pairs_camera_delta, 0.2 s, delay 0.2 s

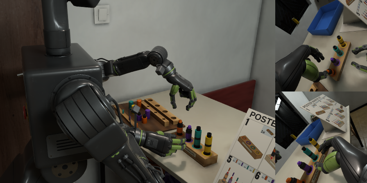R 152 180 1102, 75 6 66, 62 29 -73, 33, tips 15 23 124, 23 71 125, 6 71 125, -10 40 66, -21 39 60. L 175 58 1168, -1 93 36, -99 -7 13, 36, tips 15 -21 125, 24 -72 126, 6 -72 125, -10 -40 66, -21 -39 60. Base. Camera 1405, 2 -93 -36

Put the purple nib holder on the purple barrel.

R: position x=+1 y=+0 z=+0 rotation rx=+0.1 ry=+0.0 rz=+0.0 grip=+1 thumb thumb_x=+0 thumb_y=-1 thumb_z=+0 index index_x=+0 index_y=+0 index_z=+0 middle middle_x=+0 middle_y=+0 middle_z=+0 ring ring_x=+0 ring_y=+0 ring_z=-1 little little_x=+0 little_y=+0 little_z=+0 | L: position x=-7 y=+10 z=+14 rotation rx=-0.1 ry=+1.9 rz=+0.7 grip=+1 thumb thumb_x=+1 thumb_y=+0 thumb_z=+0 index index_x=+0 index_y=-1 index_z=+0 middle middle_x=+0 middle_y=+0 middle_z=+0 ring ring_x=+0 ring_y=+0 ring_z=+0 little little_x=+0 little_y=+0 little_z=+0 | base forward=+0 left=+0 turn_left=+0.0
